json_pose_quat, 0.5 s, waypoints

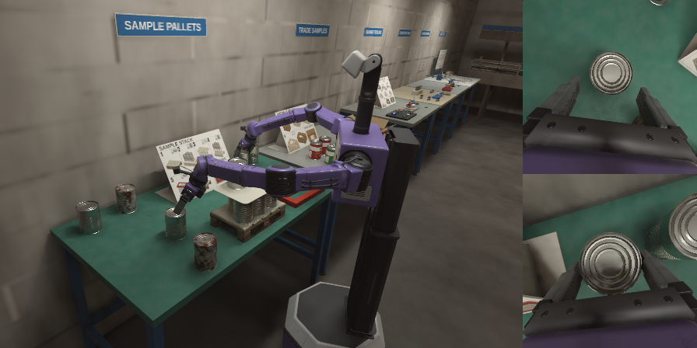R 646 -489 98, 39 -24 -89, -52 -85 0, 94. L 703 253 155, 47 -1 -88, -3 -100 0, 94. Base. Camera 217 1337 847, 15 -89 -42, -98 -19 6
{"right": {"position": [0.646, -0.489, 0.098], "rotation": [0.063, 0.936, -0.263, 0.227], "gripper": 0.094}, "left": {"position": [0.703, 0.253, 0.155], "rotation": [0.003, 0.970, -0.013, 0.245], "gripper": 0.094}, "base": [0.000, 0.000, 0.000]}

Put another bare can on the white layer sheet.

{"right": {"position": [0.657, -0.497, 0.073], "rotation": [0.063, 0.935, -0.262, 0.230]}}
